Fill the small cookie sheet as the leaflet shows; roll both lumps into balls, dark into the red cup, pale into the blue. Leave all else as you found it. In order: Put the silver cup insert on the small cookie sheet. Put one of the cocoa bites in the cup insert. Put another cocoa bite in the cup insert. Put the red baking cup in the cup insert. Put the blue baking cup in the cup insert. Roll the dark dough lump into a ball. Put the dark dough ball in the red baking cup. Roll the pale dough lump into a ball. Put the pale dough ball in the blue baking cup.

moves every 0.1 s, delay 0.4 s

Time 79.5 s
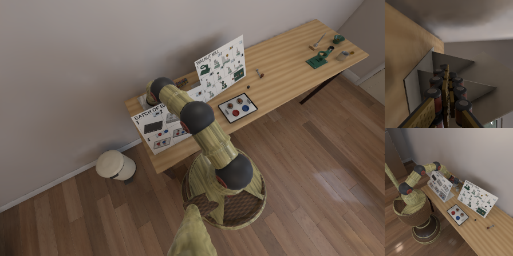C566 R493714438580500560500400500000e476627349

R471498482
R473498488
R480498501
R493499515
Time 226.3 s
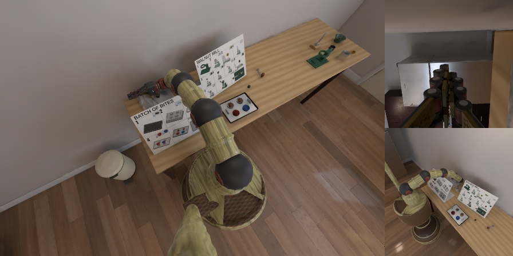C566 R402711401411500454500600500000e495637364

R487498464
R486498474
R490498489
R494498505
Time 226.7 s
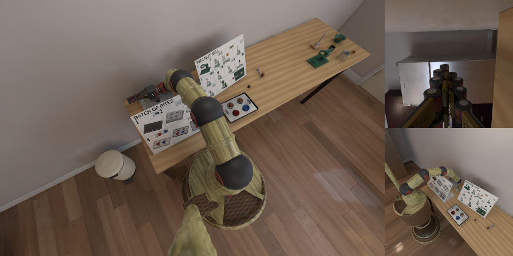C566 R402711391411500454500600500000e493629362

R500498521
R505497530
R506497526
R504496514
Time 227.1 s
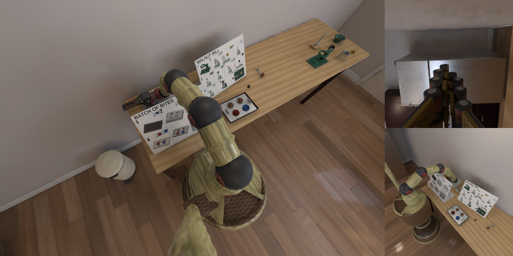C566 R396711380411500454500600500000e489625358

R501495501
R500494493
R500493492
R501492497
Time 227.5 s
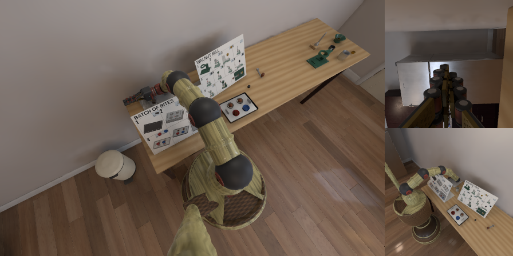C566 R396711390411500454500600500000e491631360

R502488500
R502486500
R501489499
hold
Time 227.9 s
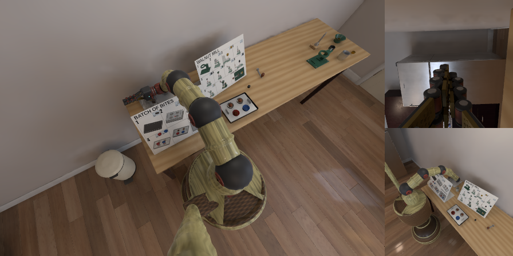C566 R396710389411500454500600500000e490629360

hold
hold
hold
R502497499
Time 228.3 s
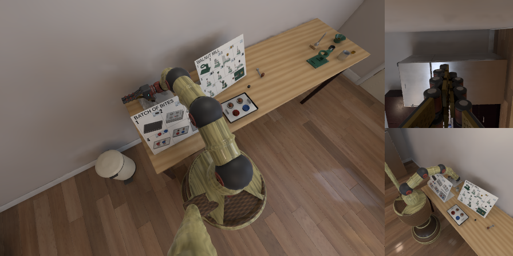C566 R396706389411500454500600500000e491625360

hold
R502497500500500500540
R505493501501500497540
R508489503503500494540
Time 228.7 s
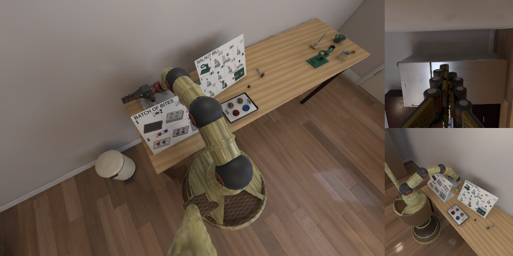C566 R396706389411500454500600500000e491625360

R511490505506500490540
R514497505508500485540
R515501507509500483539
R515503507510499483500
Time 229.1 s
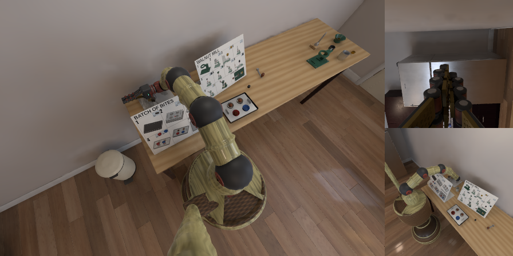C566 R396706389411501454501600500000e491623360

R514503507510499482500
R514502507509500482500
R515502507509500483500
R516503506510500483500
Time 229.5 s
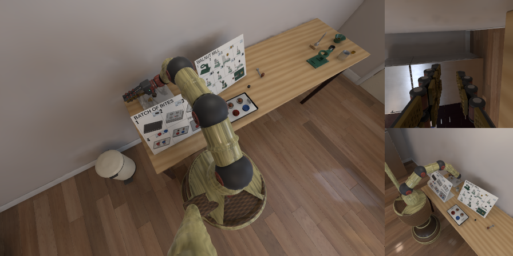C566 R402704392413523456521597510028e494610359

R515502507510500482500
R515502507509500482500
R515503506509500482500
R515503506509500482500
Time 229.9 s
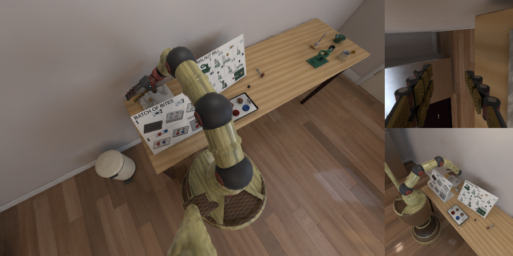C566 R408706395423550460544587523050e496597355

R515502506509499483500
R515502507509499483500
R516503507509500482500
R516503507510500482500
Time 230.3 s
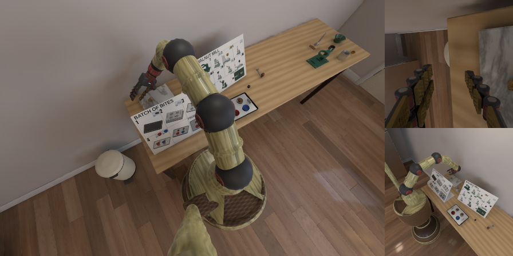C566 R413708398436570467562571532050e495587351

R516502506510500482500
R515502506509500482500
R515502507509500483500
R515503506509500483500
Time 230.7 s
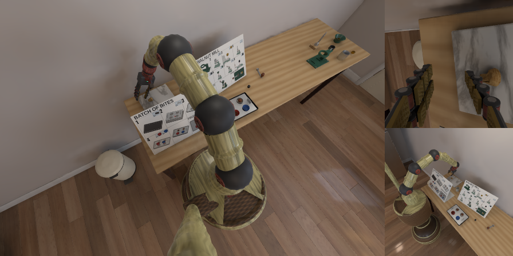C566 R420710402459589479579546541050e492581346

R513502505508501485500
R510500504506501489500
R507499502503500494500
hold
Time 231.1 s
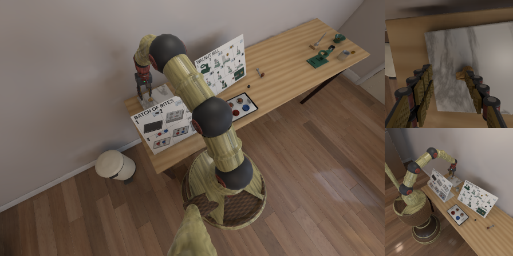C566 R426712405483598491587519546050e487579342

hold
hold
R498498497498500504460
R495498495496500509460
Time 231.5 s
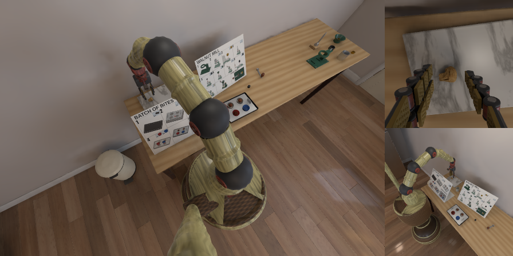C566 R431713407499600500589501546050e484579340

R493497494493500513460
R491495493491500516500
R489495493490500517460
R489495492491500518464
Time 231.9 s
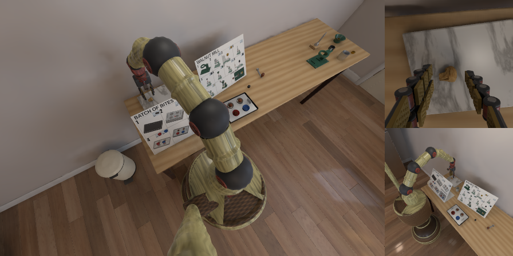C566 R430713407499600500589501546050e484579340

R489496492491500518500
R489495492490500518500
R489495493490499518500
R490495493491499518500
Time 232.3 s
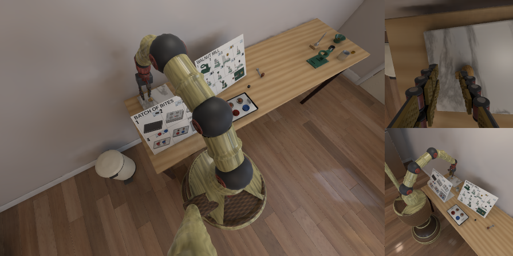C566 R426712405480597489586523545031e489579344

R489495493491500519500
R490495493490501519500
R490495493490500518500
R490494493491500518500
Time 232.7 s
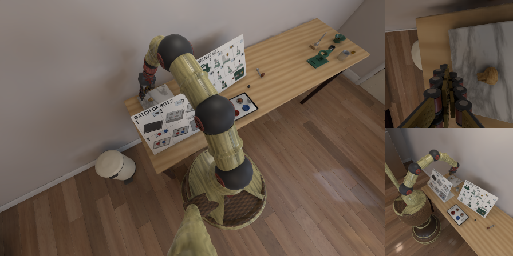C566 R420711401454585475576552539000e493583348

R489494492491500519500
R490495492490500519500
R490495493490500518500
R490495493491500518500
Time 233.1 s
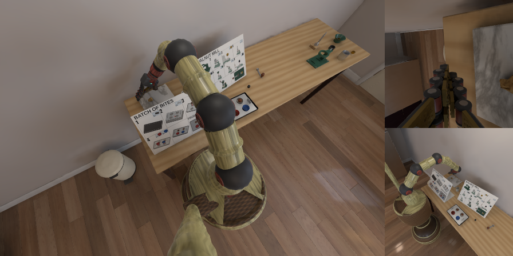C566 R415709398435567465560574531000e496590353

R490494492491500518500
R490495492490500518500
R490496493490500519500
R491498493491500518500
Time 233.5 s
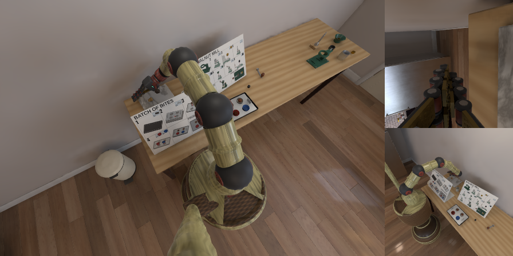C566 R410708395420543458539590520000e497601358

R492503494493501514500
R494506495496501509500
R497505496498500505500
R500499498499500502500
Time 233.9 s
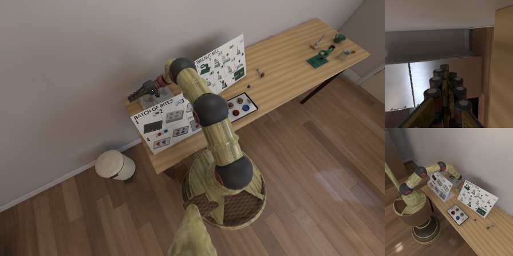C566 R405706393413516454514599507000e496616361

hold
R502498499
R502500499
R502502500
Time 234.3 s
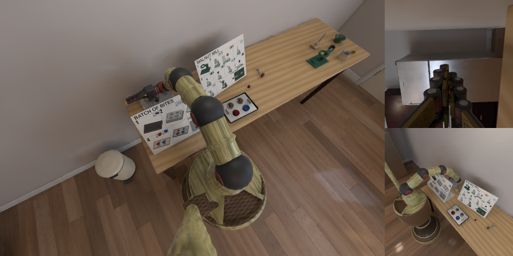C566 R402709390412501453501600501000e494627361

R502505500
R501506500
R501504499
R498500497
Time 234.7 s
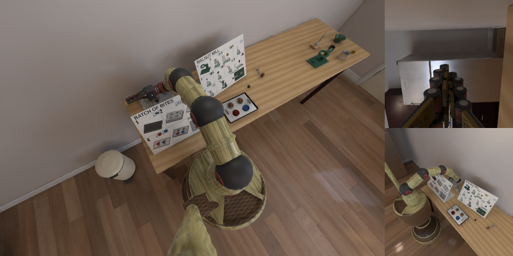C566 R402709390412500453500600500000e493627362

R495499494
R493497492
R493496491
R492495491
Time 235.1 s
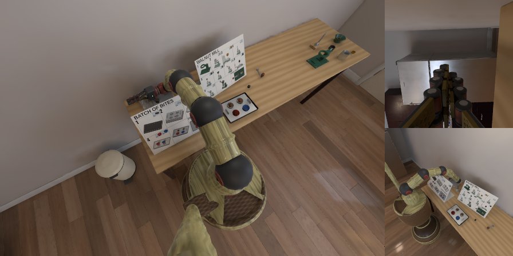C566 R402712391412500453500600500000e493630362

R492496492
R493496493
R494497493
R497498495
